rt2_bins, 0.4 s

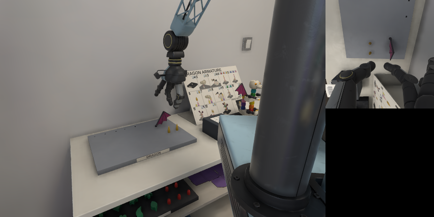R 577 391 147, 2 6 -100, 79 61 5, 22, tips 0 -24 176, 30 125 157, 0 21 178, -30 123 159. Camera -233 291 409, 93 17 -34, 17 -98 -4

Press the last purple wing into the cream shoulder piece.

0 139 168 113 123 124 130 218 128 128 128 128 128 128 128 128 128 128 128 128
